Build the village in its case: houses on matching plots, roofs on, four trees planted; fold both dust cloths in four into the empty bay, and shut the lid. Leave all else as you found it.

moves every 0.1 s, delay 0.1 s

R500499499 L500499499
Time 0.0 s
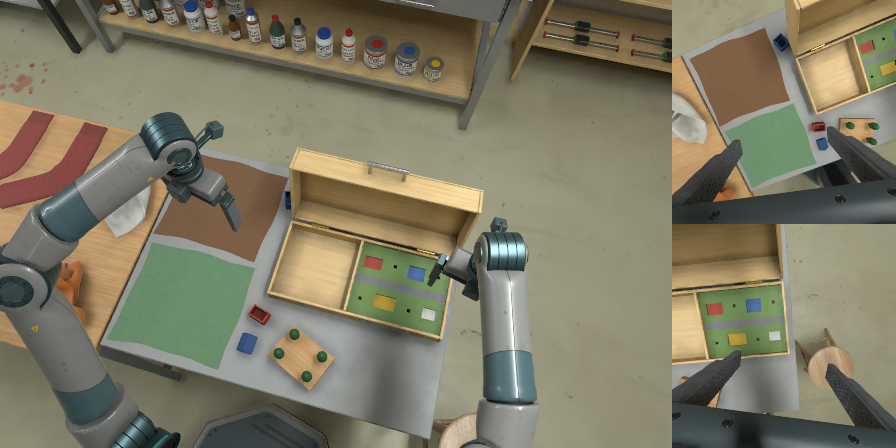C567 R564751314500600500588500452128e557703231 L429728353500600500588500453128e365688304

R499499497 L500501500500498500500
R498500495500500500496 L501504503499495499494e503506509
R497501491 L502509506497490498500e503511515
R496501488500500500496 L503514510496486498496e502517521
R495501486 L504518514494481497500e503519523
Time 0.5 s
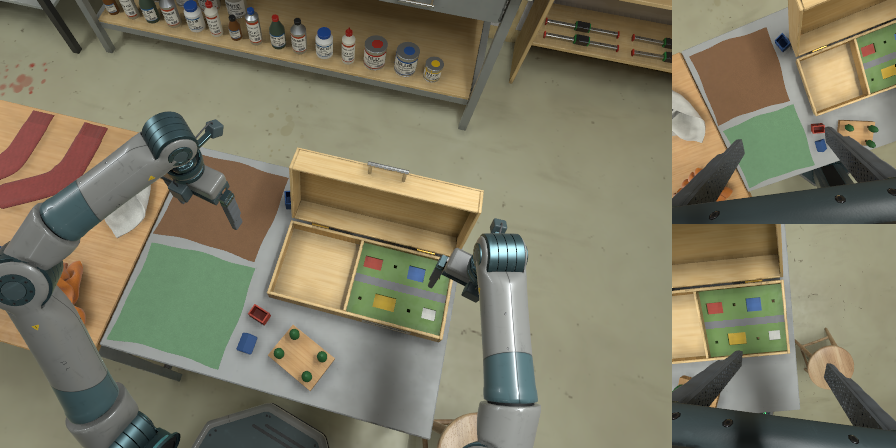C567 R564751313500600500588500452124e557703230 L430729353501600499590499456122e365690305

R494501484500500500496 L506521516494479497495
R494501482 L506523517493476497500
R493501481500500500497 L507524517493476496495
R493501481 L507523518493475496500
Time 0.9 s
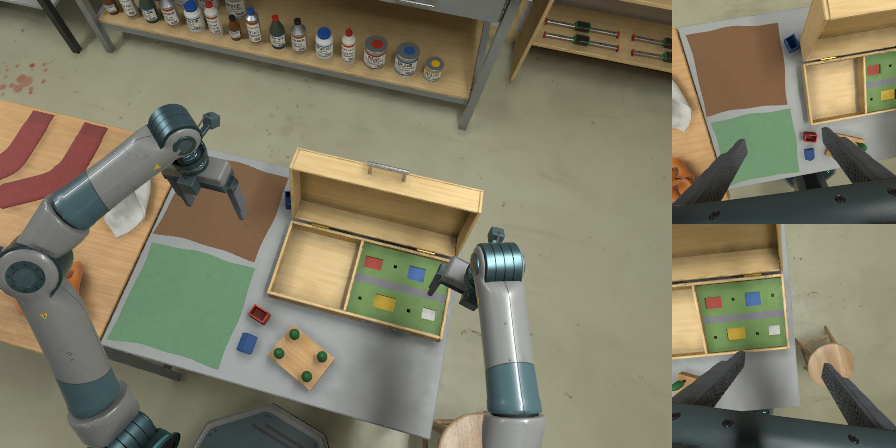C567 R562751309500600500588500452116e559702225 L431735358504600493597494476113e366695311

R493501481500500500496 L507524519493475496495e503520520
R493502481 L507523519493475496500e503520520
R494502481500500501496 L507524519493475496496e501523521
R493502481 L507524519493475496500e501521519
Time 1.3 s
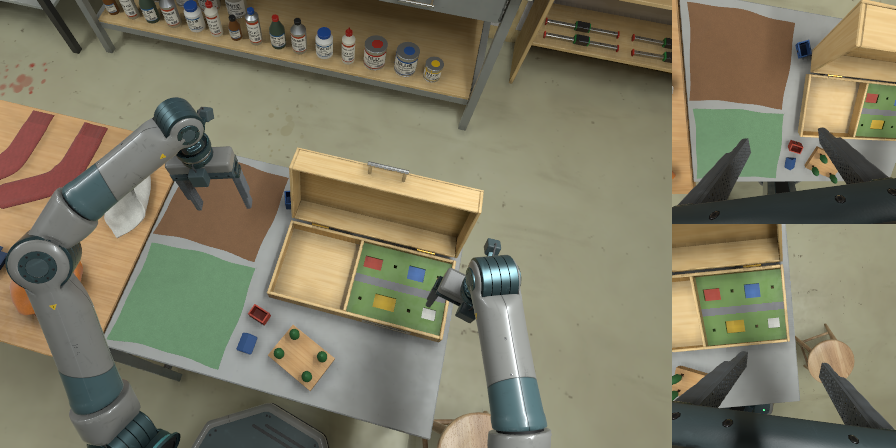C567 R560752303501600500588500452105e562701218 L434743365512598487599489507099e366701318

R493501481500500501497 L507524519493475496495e500522519
R493501481 L507524520493475496500e500522518
R493501481500500500496 L508523519493476497496e499523517
R494502481 L508523520493476497500e499523516
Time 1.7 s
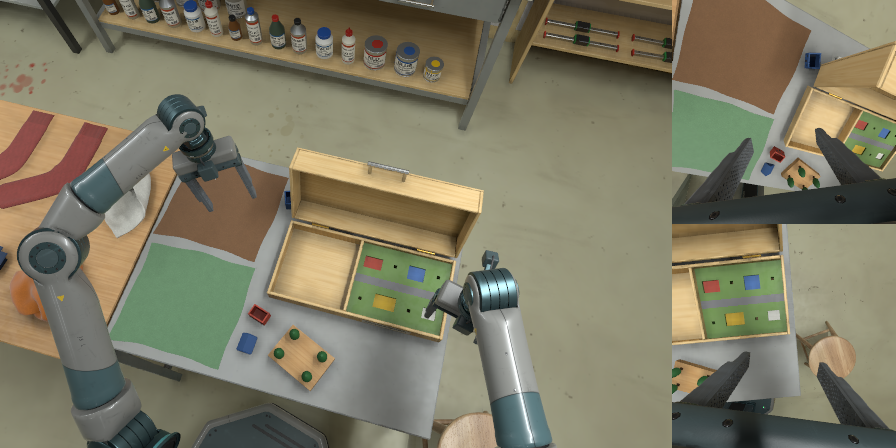C567 R558753298500600500588500452102e564701214 L436750371519597484594487530094e366706322

R494502481500500500496 L507523520493475497495e498522516
R494502481 L507524520493475496500e497521514
R493501481500500500497 L507524520493475496495e497522514
R493501481 L507524520494475496500e497522514
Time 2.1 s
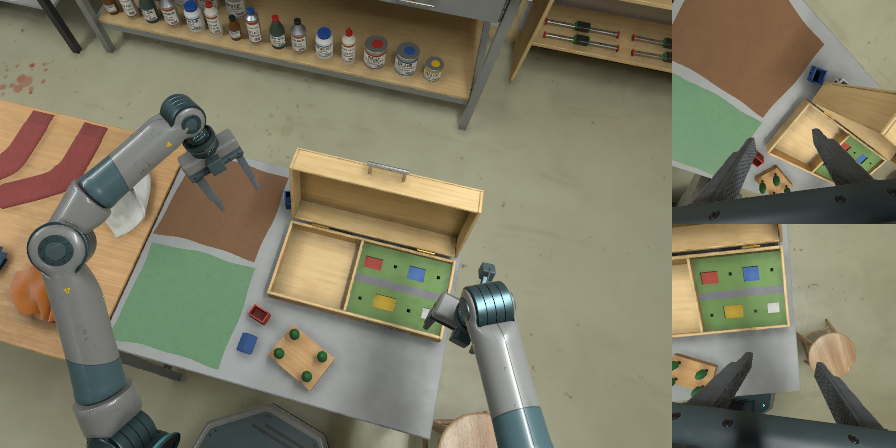C567 R556754292500600500588500452091e566700207 L438758378528594482581487558080e364714327

R493501481500500500496 L508523521494475496495e497522513
R493502481 L508523521493475496500e497521512
R494502481500500500497 L508523521493475496496
R493502481 L507523521493475496500
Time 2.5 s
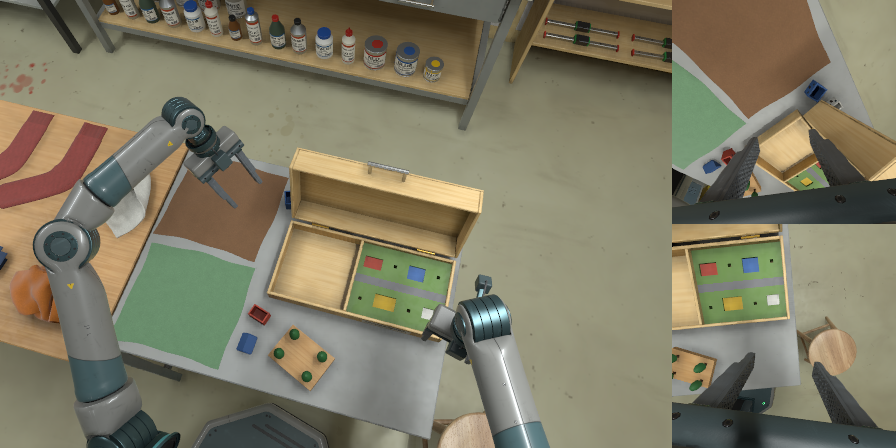C567 R555754287500600501588500452087e567700203 L440765384535592484565489575075e363719330

R494502481499500500496 L507523521493475496495e496522511
R493501481 L507524521494475496500e495523511
R493501481500500501496 L508524521494475496496
R493502481 L509526520494475496500
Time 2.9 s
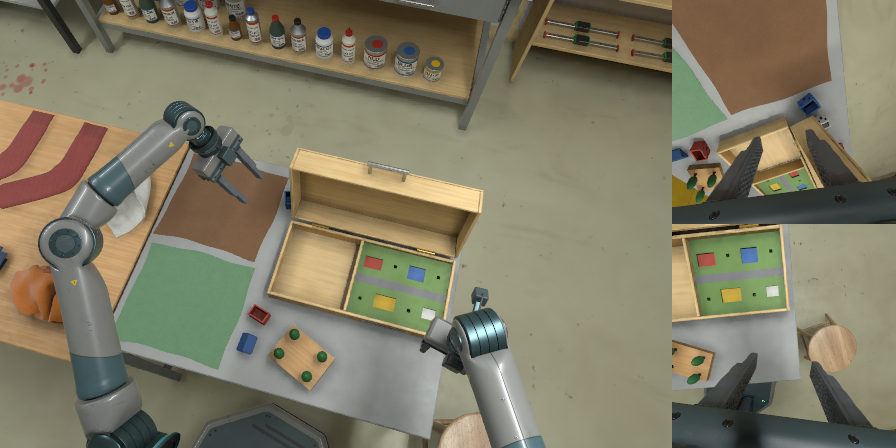C567 R553755281500600500588500452076e568700197 L443774391543589487539494592062e361726334

R494501481500500501497 L512528519494475496497
R494502481500500500500 L515530516496476496500
R494501483 L517533514497476496500
R494501484 L519533510498478496500
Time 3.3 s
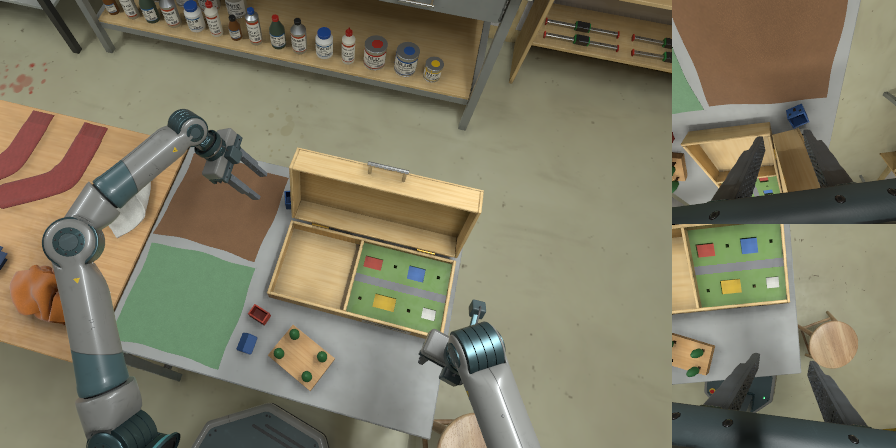C567 R551756275500600500588500452073e570701192 L447783397549587494514499599059e359730335

R495501486500500500497e507507494 L519532507499481497497e497513505
R496500488e507508496 L518527504500484498500e499512505
R497501490 L515522503500488498500e500510504
L511515501501492498500
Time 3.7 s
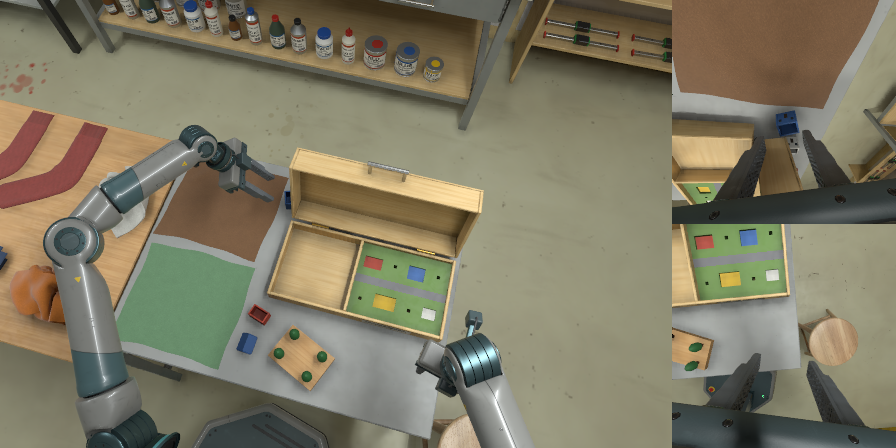C567 R549756271500600500588500452070e572703190 L452793400552586503493500600056e358733336

hold
hold
L500500499500499500500
hold
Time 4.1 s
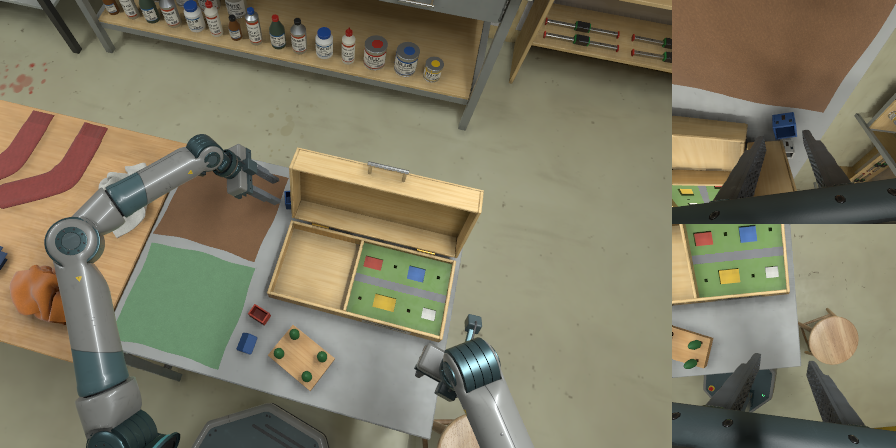C567 R549757270500600500588500452070e572703189 L454796400553585507488500599056e358734336

hold
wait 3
R499498498 L500498499
hold
hold
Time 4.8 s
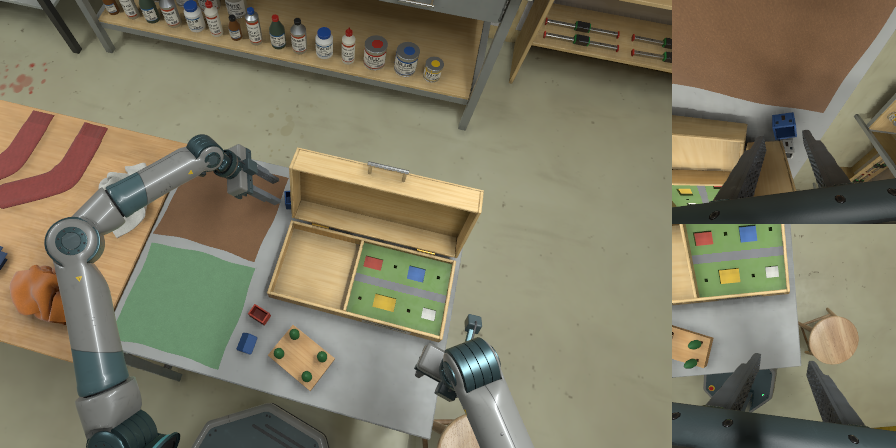C567 R549757270500600500588500452070e572703189 L454796401552585507487500599056e358734336

R500499498 L499498498
hold
hold
hold
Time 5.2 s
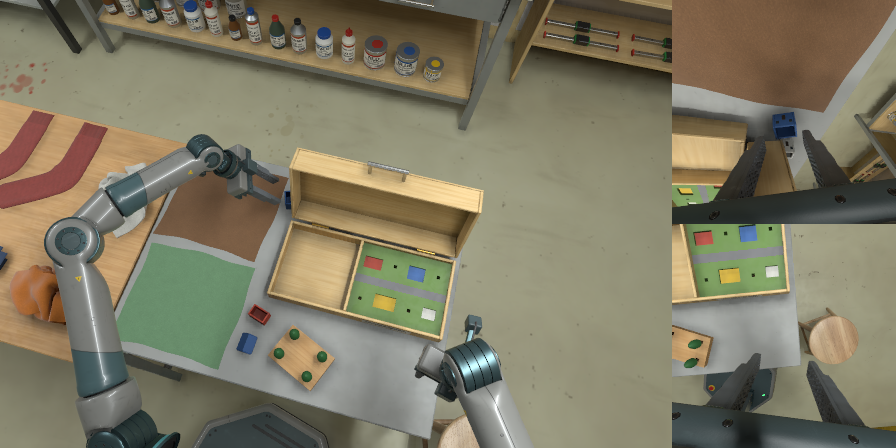C567 R549756270500600500588500452070e572703189 L454795400552585507487500599056e358734336

L502502500
L504506500500500500497
L507511501500501500500
L509515501
L511519501
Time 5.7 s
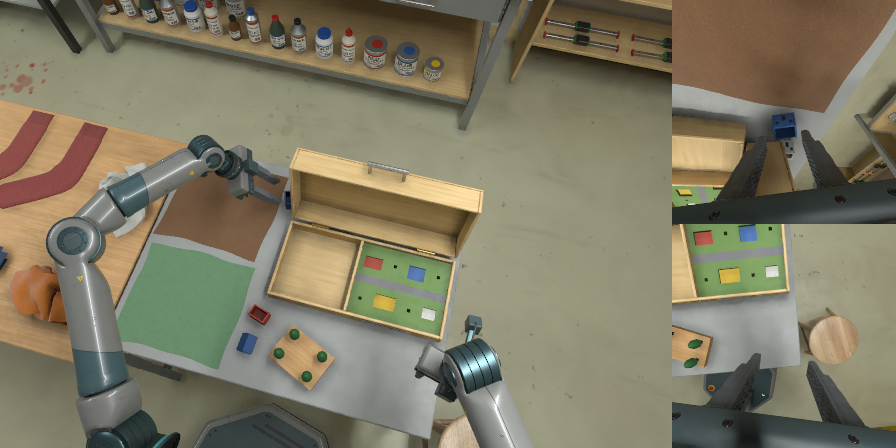C567 R549756270500600500588500452070e572703189 L455797401552585507488500599053e358734337

L512521501500501500500
L513521501
L513520501
L511518500
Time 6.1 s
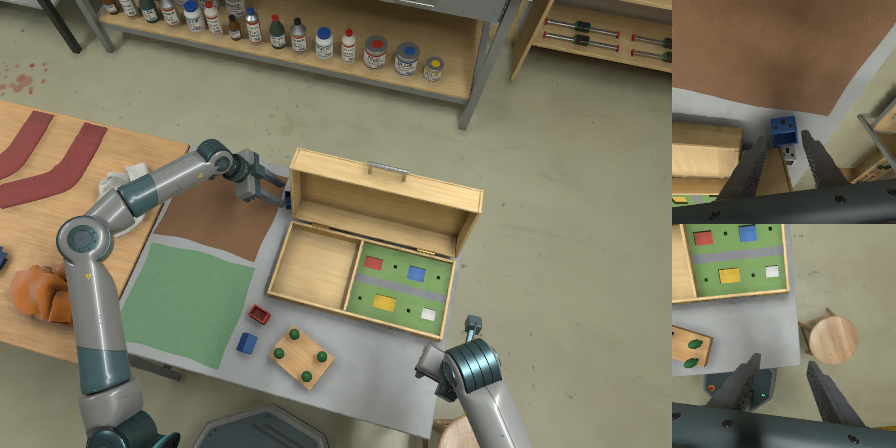C567 R549756270500600500588500452070e572703189 L459804401552585506489500599053e363738339

L509516500
L508512500
L506509500
L504505499
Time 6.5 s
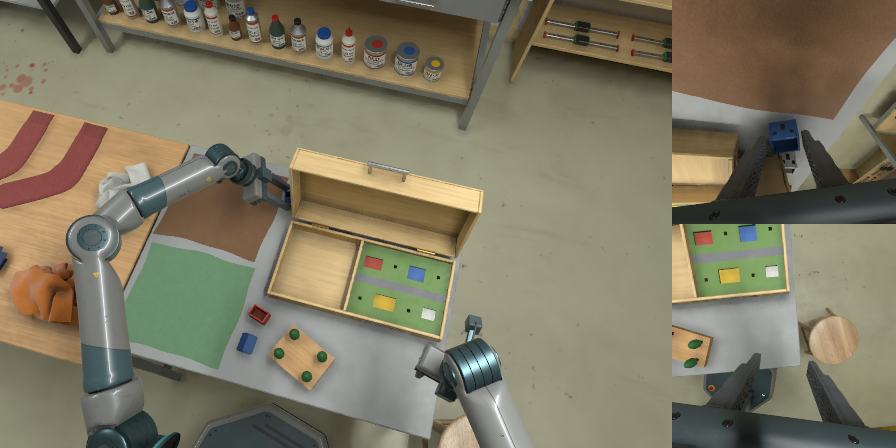C567 R549756270500600500588500452070e572703189 L462809402552585506489500599053e365740340

hold
hold
hold
L500499499500500500495
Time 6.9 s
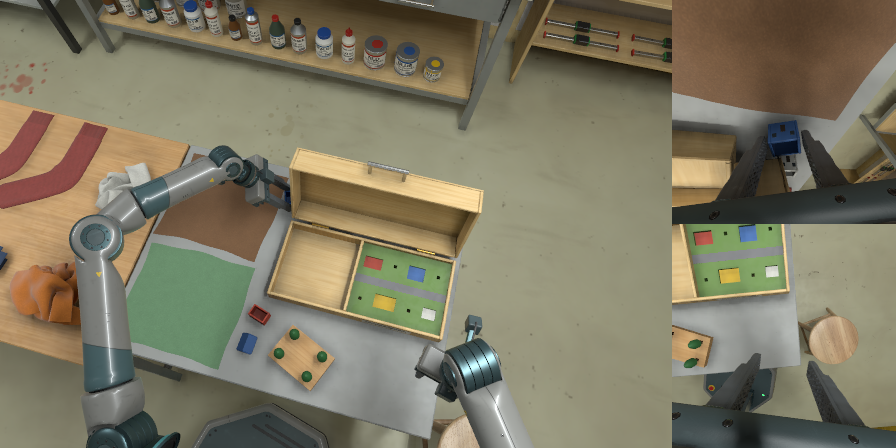C567 R549756270500600500588500452070e572703189 L463810402552585506489500599053e365741340

hold
L500499499500500500495
hold
L499499499500500500495
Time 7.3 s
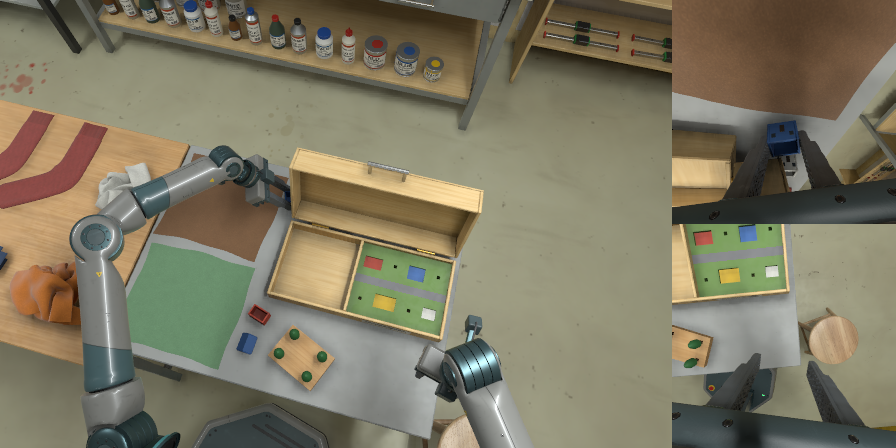C567 R549756270500600500588500452070e572703189 L463810402552585506489500599044e365741341

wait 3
L494496501
L487493504
L481485509
L479478513500500499500
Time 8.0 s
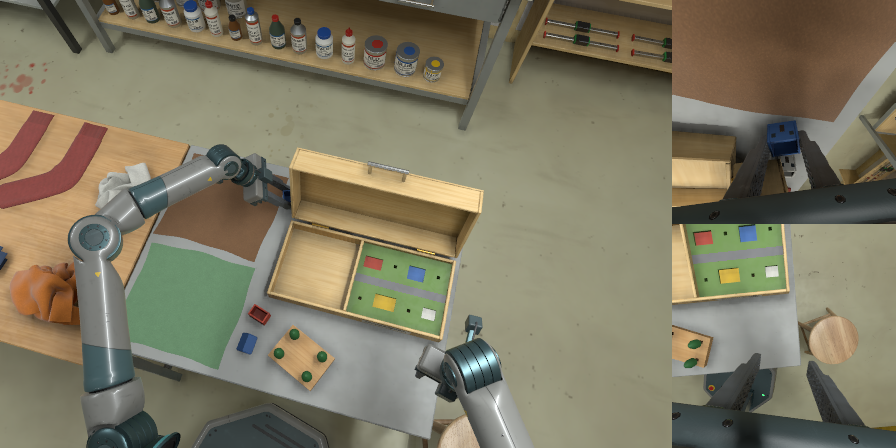C567 R549756270500600500588500452070e572703189 L461809402552585506489500599044e364741340

L481472520501499497500
L484469528501498495500
L493470535502496491500e507506503
L502472542503494487500e512511506
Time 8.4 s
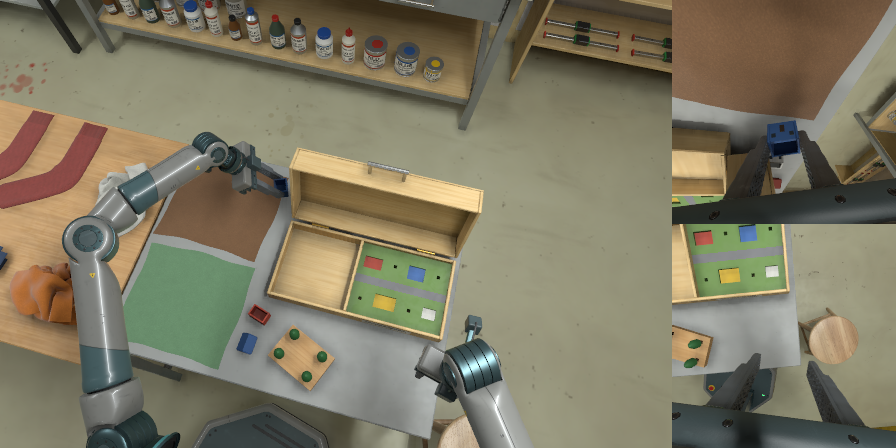C567 R549756270500600500588500452070e572703189 L455800410556583507487500599044e363741340

L509475545504493484500
L513476547504492483500
L513478546504492483500
L513479544504492483500
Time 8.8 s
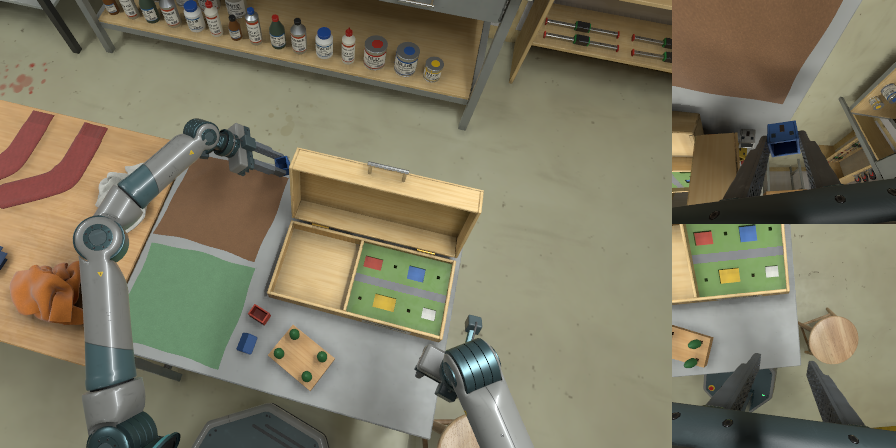C567 R549756270500600500588500452070e572703189 L458793425568572514480500598044e367746342

L511481539504493485500
L509483533503494487500
L508486526502495490500
L506490519502496492500
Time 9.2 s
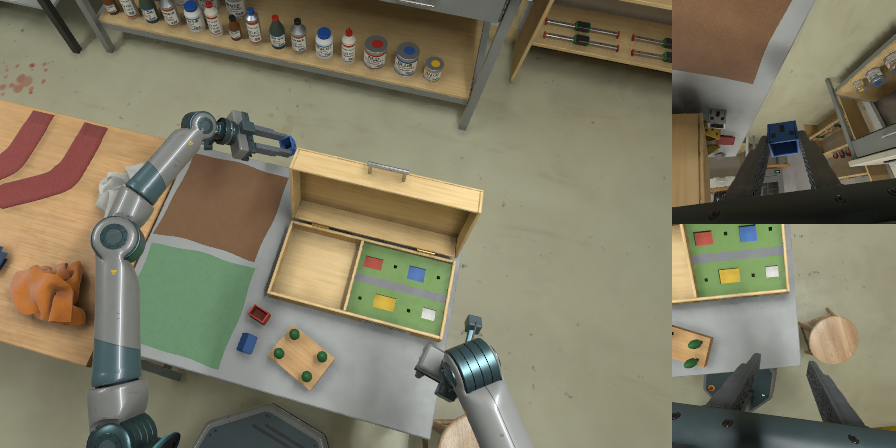C567 R549756270500600500588500452070e572703189 L461788435576562520474500597044e372751344

L504493512
hold
hold
hold
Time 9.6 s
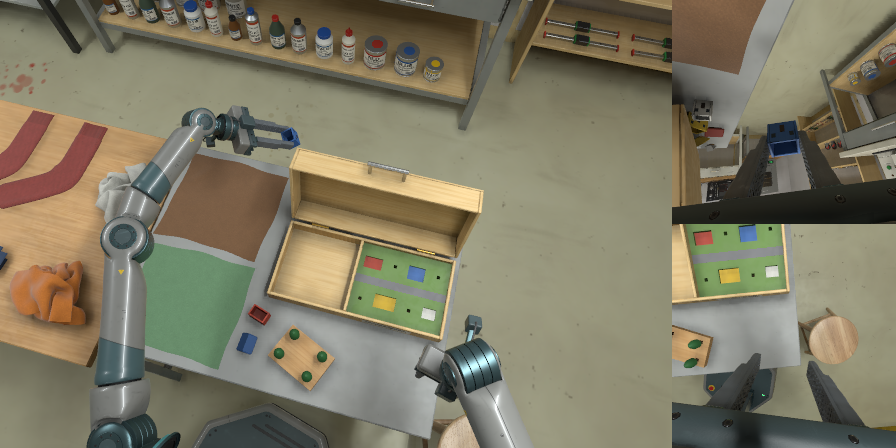C567 R549756270500600500588500452070e572703189 L462787439578557523472500596044e376753345

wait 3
L494496491499497501500
L488494483498494503500
L479491471498490505500
L472490461497488507500e443459479
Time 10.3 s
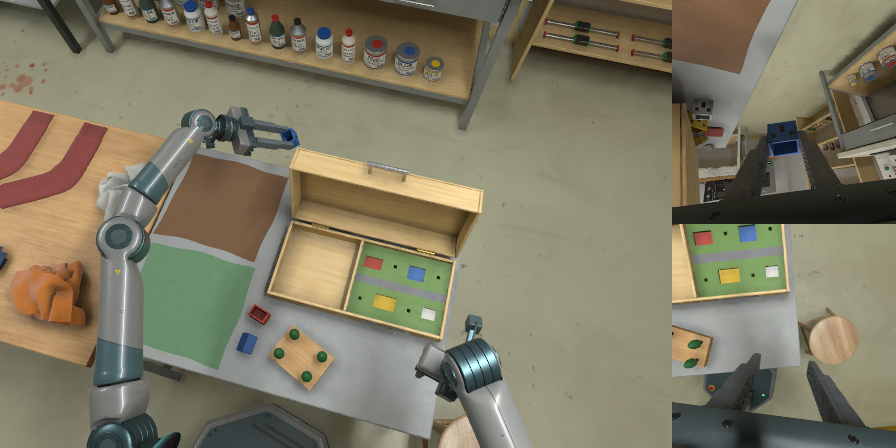C567 R549757270500600500588500452070e572703189 L461786437577559526468500595044e367749343

L466489452495485508500e442451472
L462488446494483509500e444453468
L461489441493482510500e447461467
L463489438493481510500e452472469
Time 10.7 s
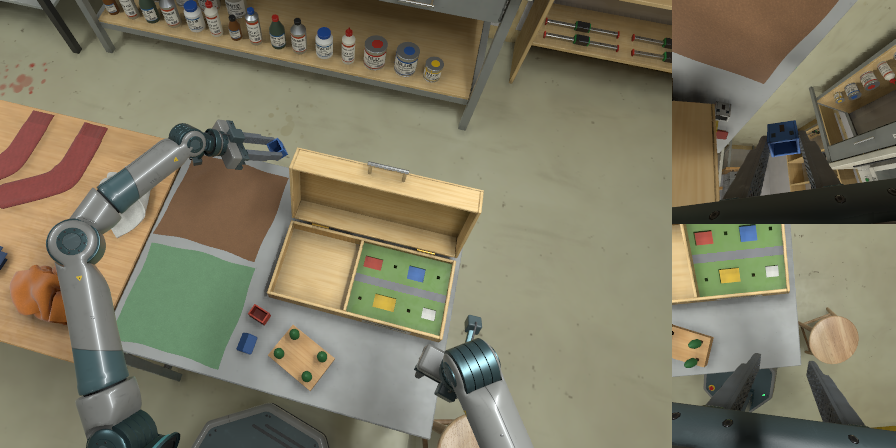C567 R549756270500600500588500452070e572703189 L451783424567566535453501588044e348735333

L469489435493480510500e460481474
L477490433493479509500e469489480
L488491432493479508500e481493487
L497493432494479508500e495487491
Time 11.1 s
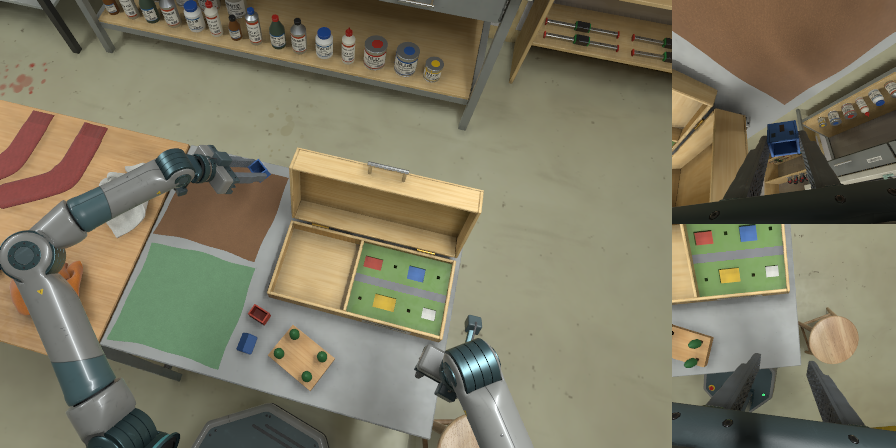C567 R549756270500600500588500452070e572703189 L442780404552574542436502576044e336730325

L508495432494479507500e510477493
L516497433494480506500e523468494
L523498434495480505500e534462495
L528500435495481504500e543460496
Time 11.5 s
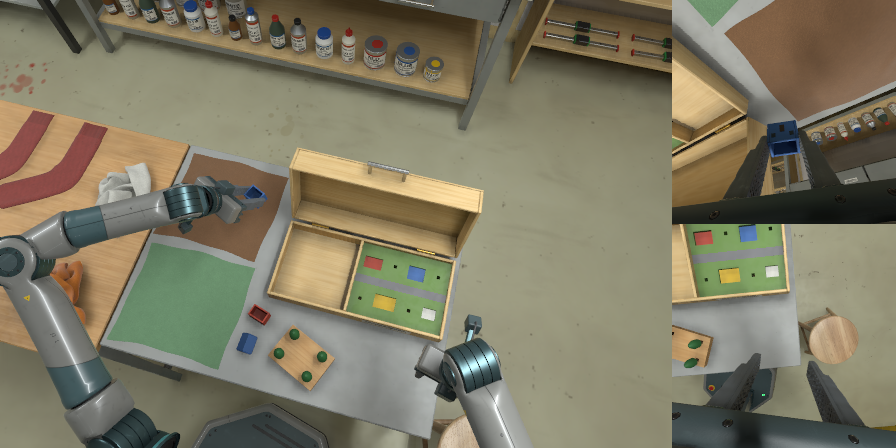C567 R549756270500600500588500452070e572703189 L444778383537580547421501561044e340722323

L534501439495482504500e553459497
L540502443496484503500e562460497
L548503450496486502500e571464497
L554504457497488502500e576469497
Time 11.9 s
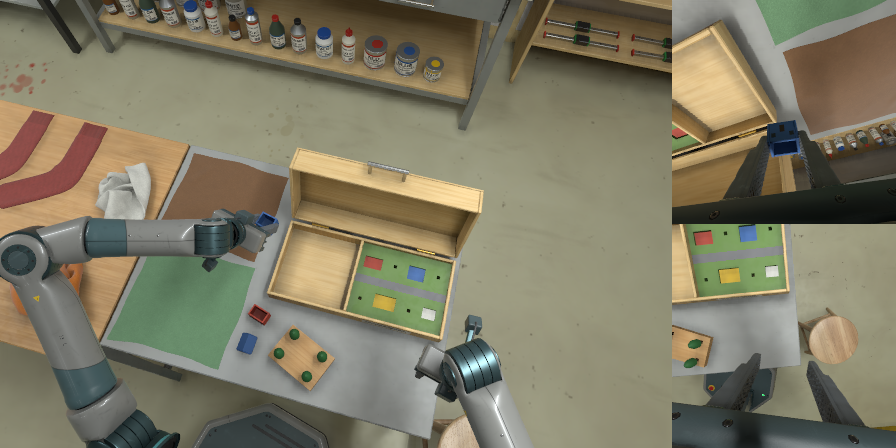C567 R549756270500600500588500452070e572703189 L455779365525583549410501545044e357709322

L560504465498490501500e580476497
L563505471499491500500e581483496
L566505476500493500500e581489495
L568506479500494499500e580494493
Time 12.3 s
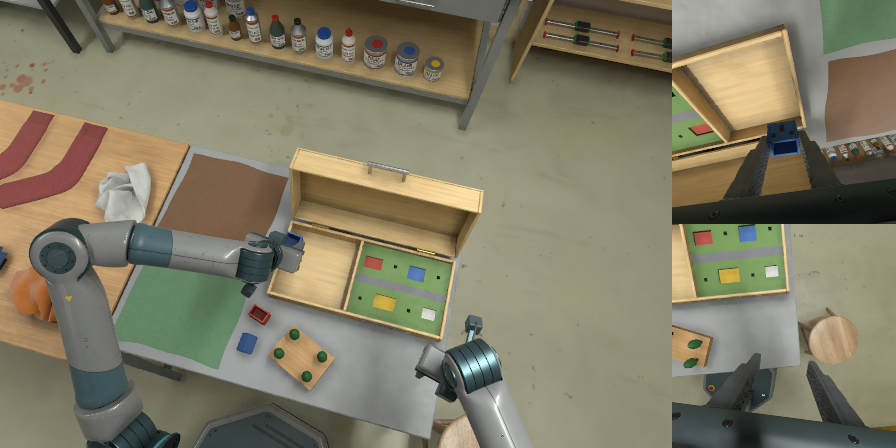C567 R549756270500600500588500452070e572703189 L471780356518585550406500535044e375703321

L568506481500495499500
L568507483500495499500
L569508484500496499500
L569510487500496499500
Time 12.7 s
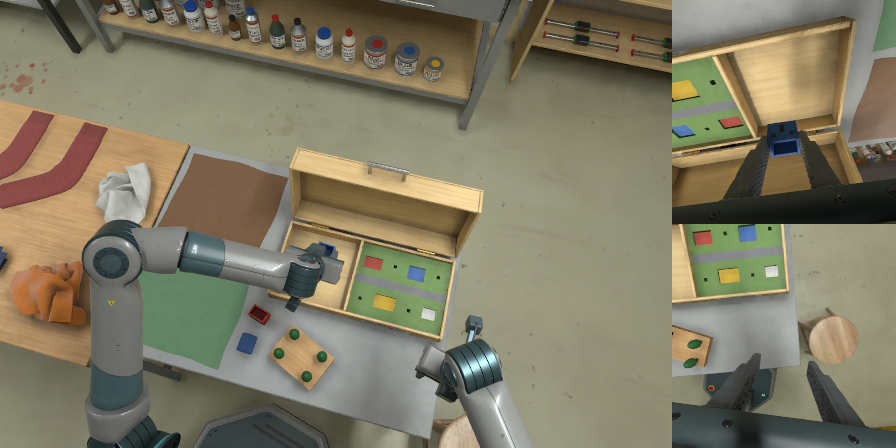C567 R549756270500600500588500452070e572703189 L492782350515585550404500529044e400701319

L569512489e573518487
L568514492500498499500e571522486
L565515494
L561515497
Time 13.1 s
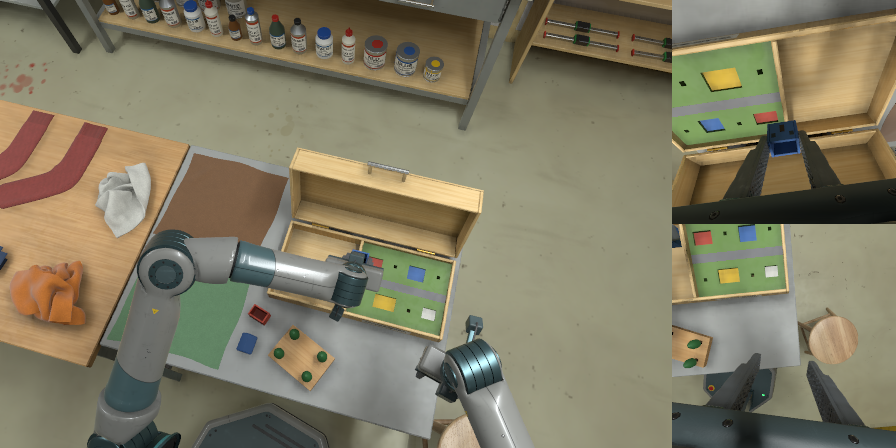C567 R549757270500600500588500452070e572703189 L516787346513585550403500525044e427708314

L554515499
L547513500
L537510500
L528507500
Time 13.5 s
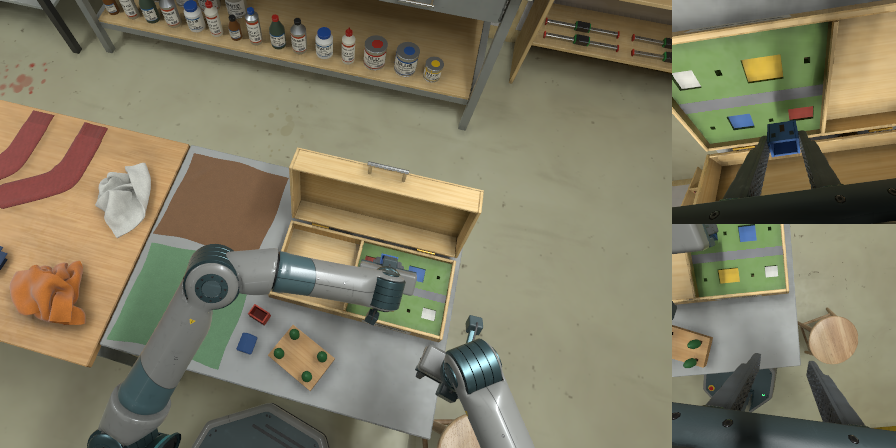C567 R549757270500600500588500452070e572703189 L532791346513585550403500524044e439714312

L517504500
hold
hold
hold
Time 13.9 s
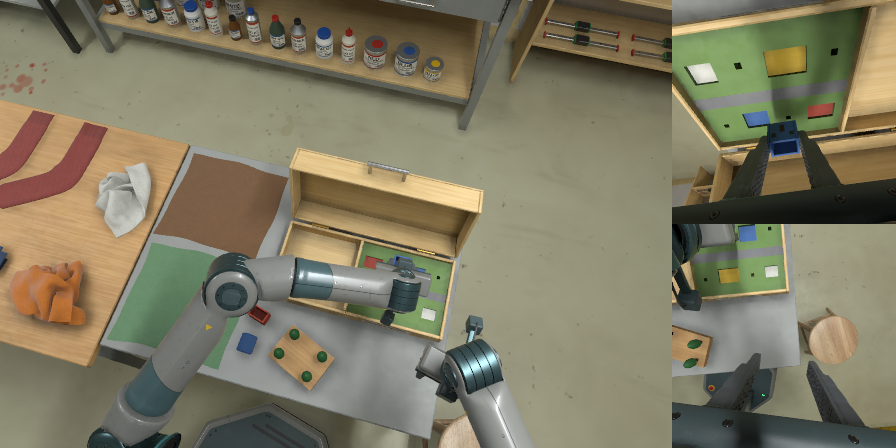C567 R549757270500600500588500452070e572703189 L539793346513585551403501525044e446719310

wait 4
L498499500
hold
hold
L502500499
L507502498
L514505497
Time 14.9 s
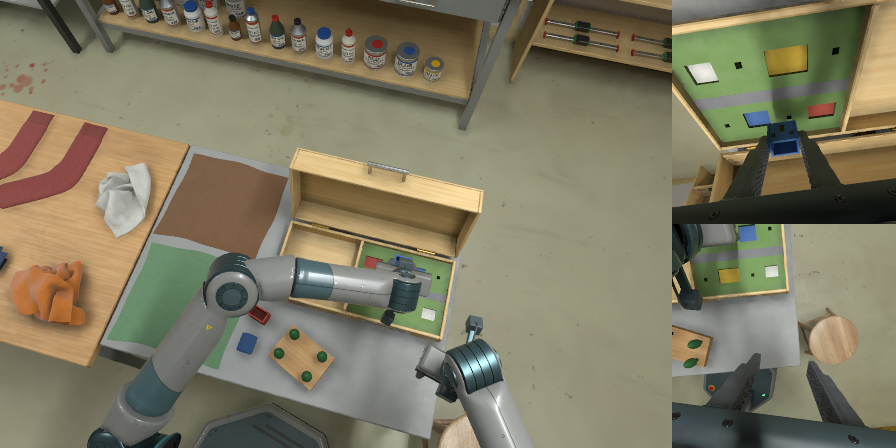C567 R549756270500600500588500452070e572703189 L539793346514585551403501525044e446719310

L519507497501500501500
L522509497
L522510497
L519512498
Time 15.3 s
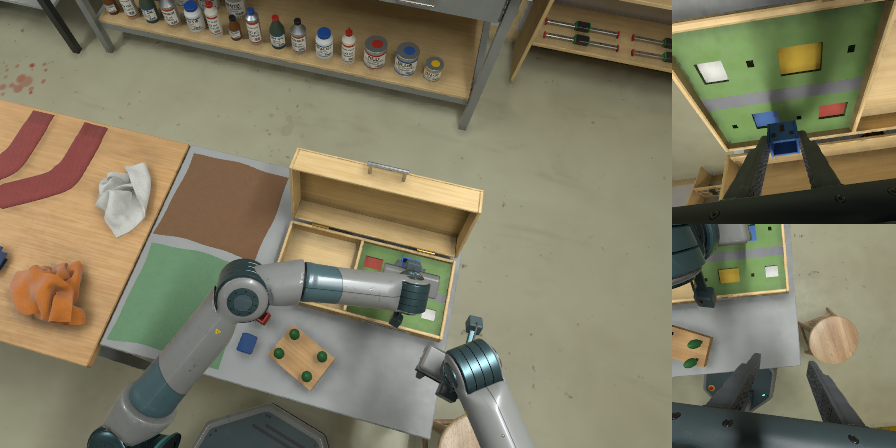C567 R549757270500600500588500452070e572703189 L546796346513585551403500525044e454724307

L514512498
L508512498
L503510499
L500506500
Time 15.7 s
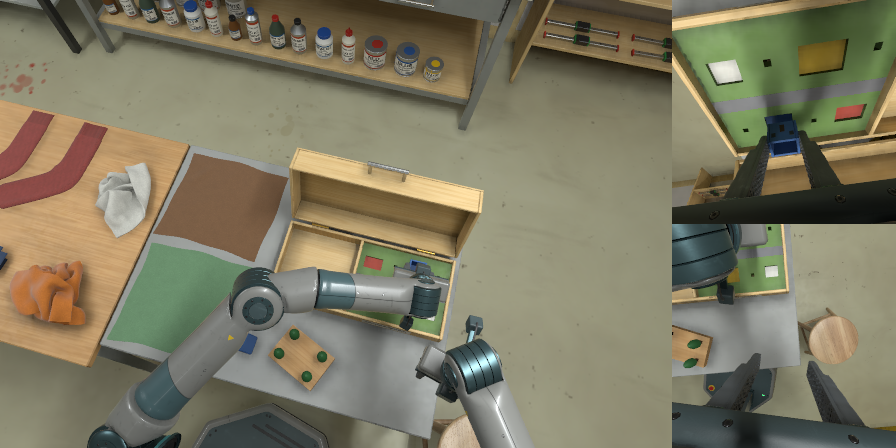C567 R549757270500600500588500452070e572703189 L550800345513585551403499525044e457727305

hold
hold
hold
L499499499
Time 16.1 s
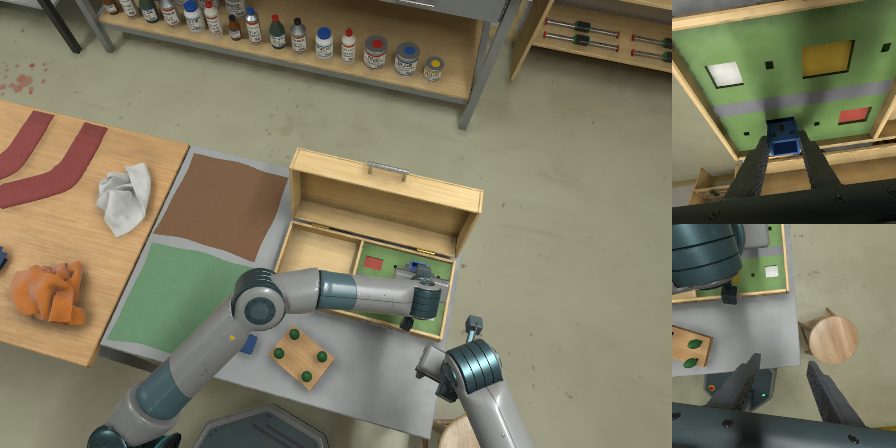C567 R549756270500600500588500452070e572703189 L551801345513585551403500525044e458728305

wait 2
L499500499
L499501499
L499503499499500499500
L499504499
L499504499
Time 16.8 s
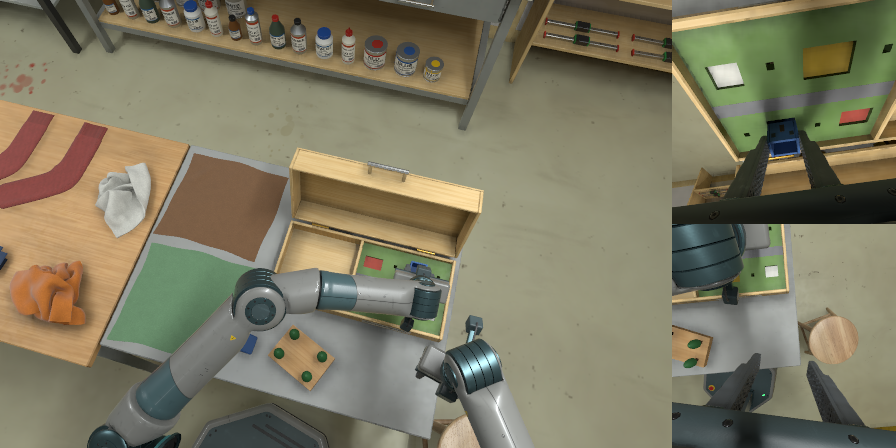C567 R549756270500600500588500452070e572703189 L551802345513585551403500525044e458729305

L499505499500500500500
L499505499
L499505499
L499505500
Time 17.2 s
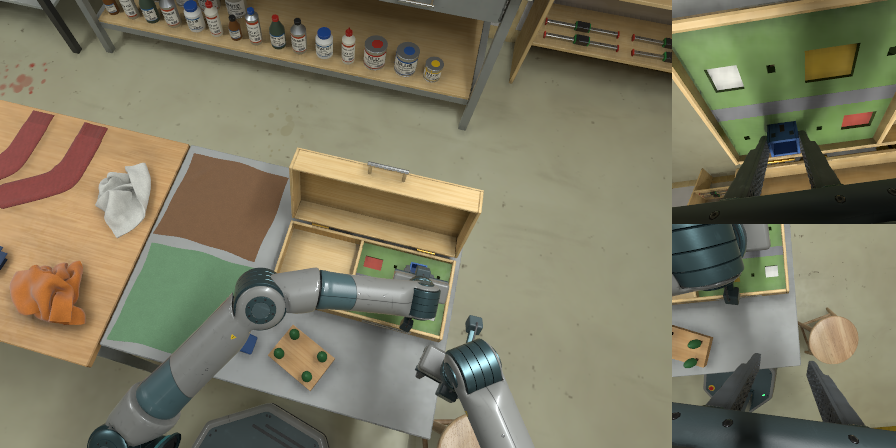C567 R549756270500600500588500452070e572703189 L551804345513585551403500525044e458730306

L498505500
L499499500500500500500
hold
hold
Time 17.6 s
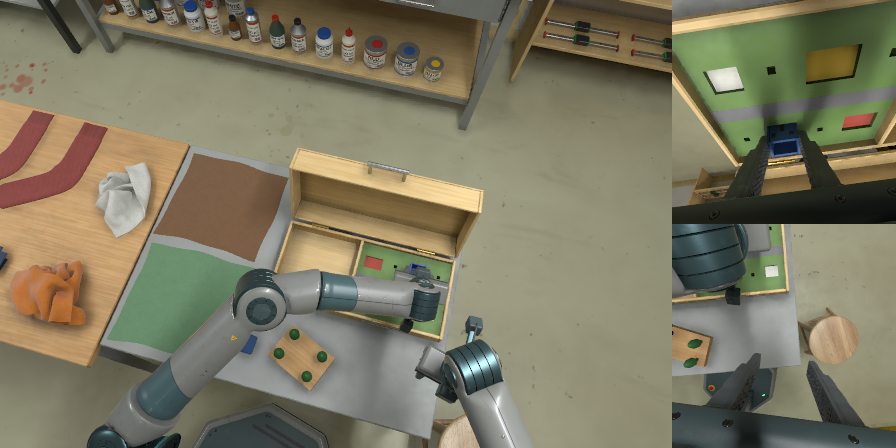C567 R549756270500600500588500452070e572703189 L551804345513585551403500525044e458730306

hold
hold
hold
L498499499500500500515
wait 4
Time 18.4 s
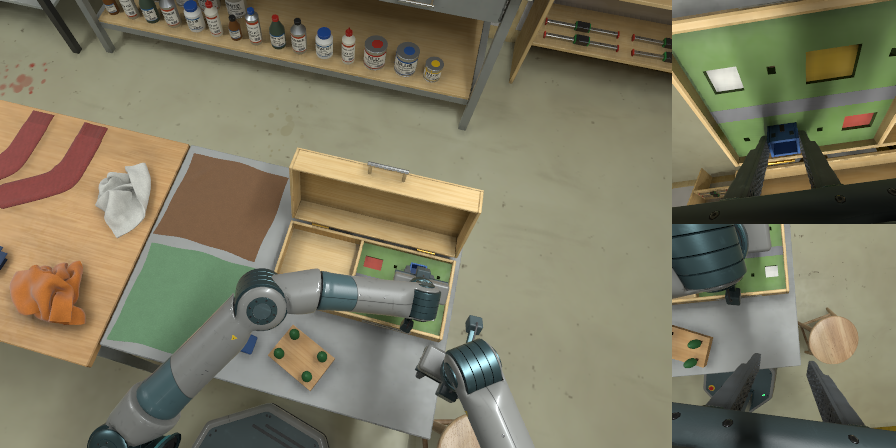C567 R549756270500600500588500452070e572703189 L551804345513585551403500525044e458730306

hold
hold
hold
L498489497
L496479494
